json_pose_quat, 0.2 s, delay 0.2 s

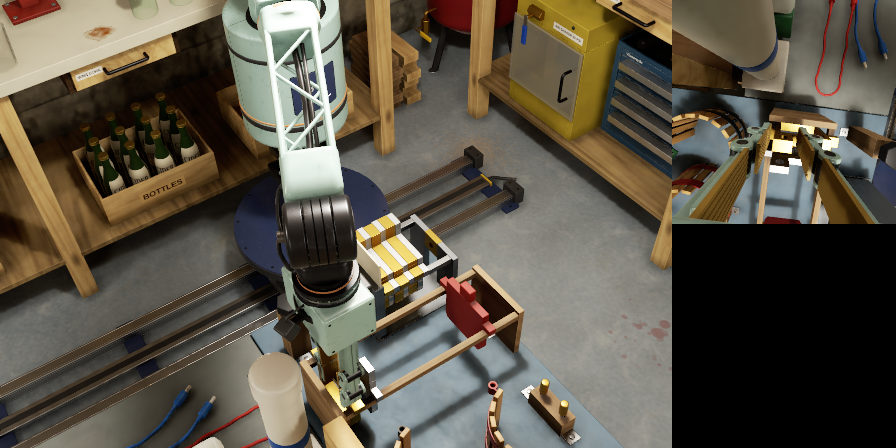R 979 -430 173, 0 0 -100, -100 1 0, 44. Base. Camera 1597 -715 1227, -62 31 -72, 52 85 -8
{"arm": {"position": [0.979, -0.430, 0.173], "rotation": [0.000, 0.705, -0.709, 0.000], "gripper": 0.044}, "base": [0.000, 0.000, 0.000]}

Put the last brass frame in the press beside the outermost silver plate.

{"arm": {"position": [0.979, -0.429, 0.172], "gripper": 0.020}}
